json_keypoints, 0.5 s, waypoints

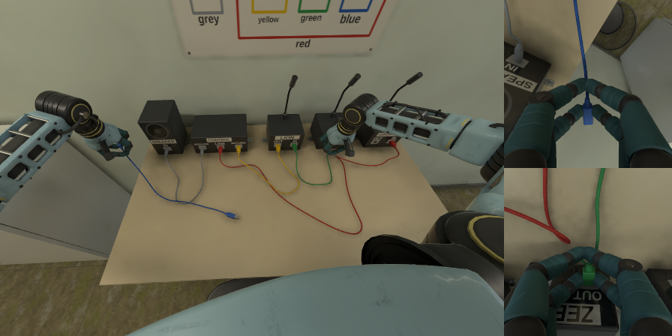R 480 -444 39, 20 -7 -98, 20 98 -3, 0, tips 19 -9 129, 19 0 129, -19 13 130, -19 -12 130. L 634 276 112, 32 3 -95, -26 96 -6, 0, tips 18 2 130, 19 -7 131, -19 -11 130, -19 11 131. Base. Head -17 55. Camera 122 -22 580, 55 -17 -82, -29 -96 0
{"right": {"points": [456.0, -436.5, 156.8, 478.0, -454.2, 39.7, 481.9, -434.6, 39.2], "thumb": [19.0, -9.1, 129.0], "index": [18.6, 0.3, 129.4], "middle": [-18.6, 12.5, 130.4], "ring": [-18.6, -11.7, 130.2]}, "left": {"points": [595.7, 272.5, 225.1, 631.9, 285.7, 111.0, 637.1, 266.5, 112.2], "thumb": [18.2, 2.1, 130.0], "index": [18.6, -6.8, 131.2], "middle": [-18.6, -11.2, 130.2], "ring": [-18.6, 10.9, 130.6]}, "base": [0.0, 0.0, 0.000], "head": [-0.298, 0.961]}

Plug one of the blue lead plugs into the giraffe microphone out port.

{"right": {"points": [454.7, -436.2, 156.9, 474.1, -467.5, 40.2, 483.5, -420.6, 39.0], "thumb": [18.5, -20.3, 131.1], "index": [18.6, 21.9, 130.7], "middle": [-18.6, 21.9, 130.5], "ring": [-18.6, -22.3, 131.2]}, "left": {"points": [594.8, 272.8, 225.8, 631.0, 285.8, 111.7, 636.2, 266.5, 112.9], "thumb": [18.5, -25.9, 109.7], "index": [18.6, 34.7, 95.4], "middle": [-18.6, 29.0, 99.5], "ring": [-18.6, -29.6, 98.9]}, "base": [0.1, 0.0, 0.000]}
